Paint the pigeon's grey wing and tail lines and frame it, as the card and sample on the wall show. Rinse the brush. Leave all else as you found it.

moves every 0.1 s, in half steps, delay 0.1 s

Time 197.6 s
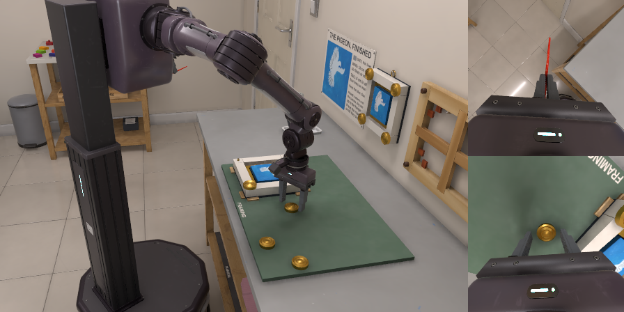C529 R544680499500600500427500568058e505559461 L434638696526591533579500438004e345551669

R497504500502500499500
hold
R497498500500500500460
R498498501500500500460
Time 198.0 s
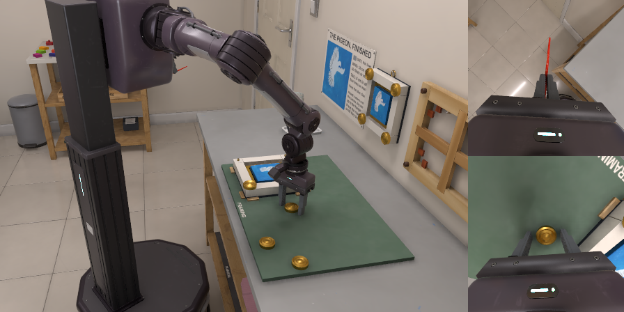C529 R544681498500600500427500568058e505559462 L434638695526591533579500438004e345552669

R500498500500500500460
hold
R497498500500500500460
R497498500500500500490
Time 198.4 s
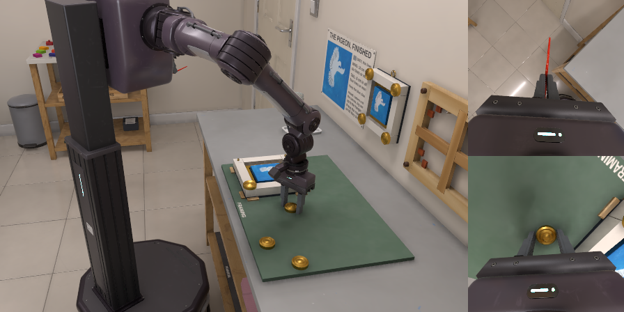C529 R544681498500600500427500568040e505560462 L434638696526591533579500438004e345551669

R497498500500500500490
R499498498500500500490
hold
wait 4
R500474503
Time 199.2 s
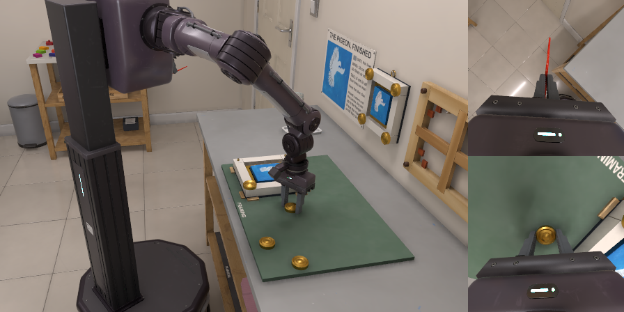C529 R544681498500600500427500568040e505559462 L434638696526591533579500438004e345551669

R502450513
R514444542
R528448571
R536464585
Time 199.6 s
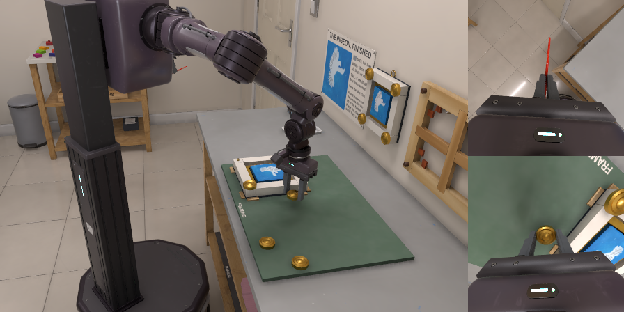C529 R547670507500600500427500568040e505559462 L434638695526591533579500438004e345551669

R535482586
R527494570
R518496547
R508496524
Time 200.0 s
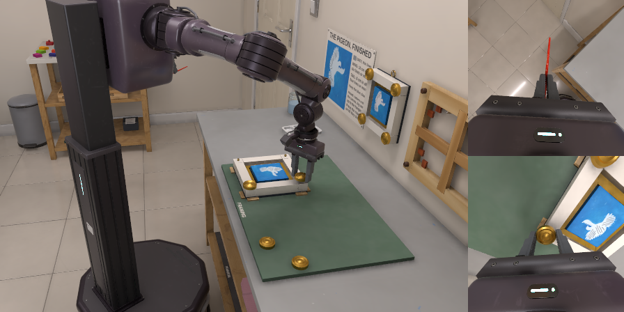C529 R554668522499600500427500568040e514561469 L435638696526591533579500438004e345551669

hold
hold
hold
R498504497
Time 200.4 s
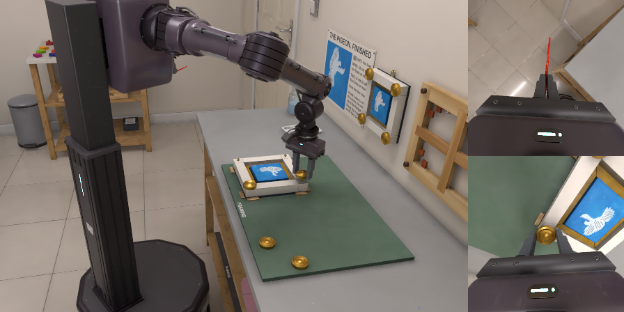C529 R554668524500600500427500568040e516562471 L434638695526591533579500438004e345552669

R499508496
R498510497
R499510498
R499508498
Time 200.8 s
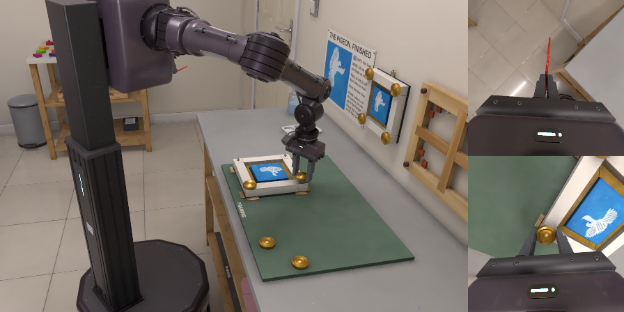C529 R554670523500600500427500568040e517562472 L434638696526591533579500438004e345552669

R497508500
R498506501500500497500
R497506500
hold
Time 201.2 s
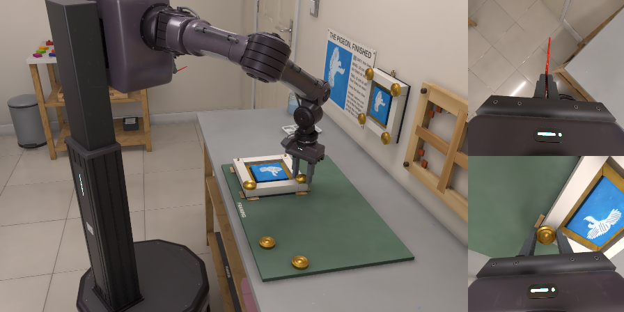C529 R554671523501600500427500568040e517562472 L434638696526591533579500438004e345552669

hold
hold
R498504497
R498510497498500501500
R496514498
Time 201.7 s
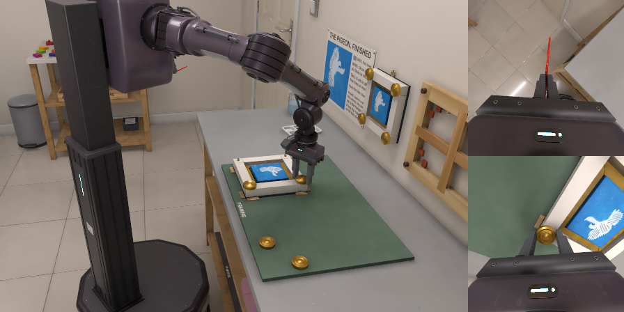C529 R554672523501600500427500568040e517562473 L434638696526591533579500438004e345552669

R496518498
hold
hold
R495508496
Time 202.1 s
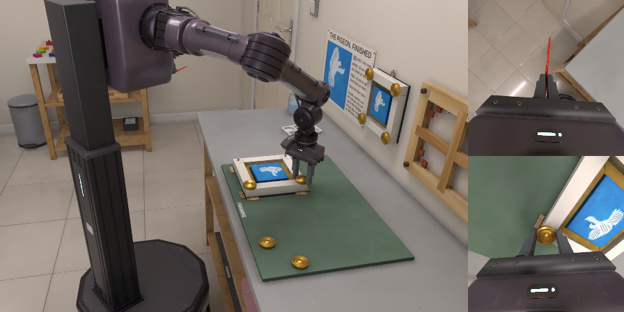C529 R554672523501600500427501569040e518563473 L434638696526591533579500438004e345551669

R495500496
R495496496
R496494498
hold
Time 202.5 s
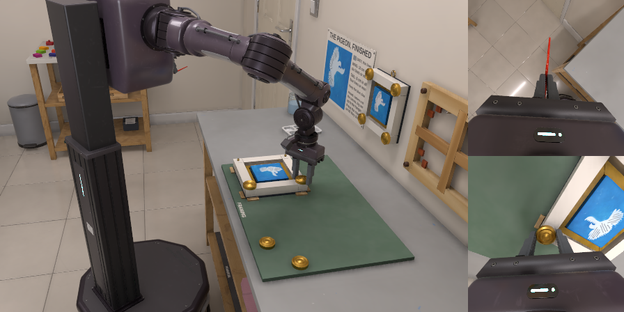C529 R554672523500600500427500568040e517563473 L435638696526591533579500438004e345552669

R496494498
hold
hold
R498498497500500503512
R498500497
